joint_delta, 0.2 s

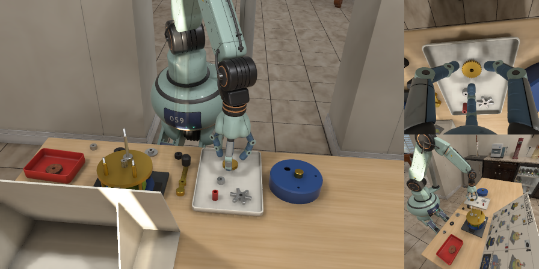R joints -30 22 104 -9 45 -26, 397 239 31, 0 -1 -100, 47 88 -1, 54, tips 0 -35 147, 30 18 146, -30 17 146. Torso joints 158. Base. Camera 1197 334 661, -80 -18 -57, -22 98 0

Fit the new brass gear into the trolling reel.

R501511505498483502501t500500500i500500500m500500500
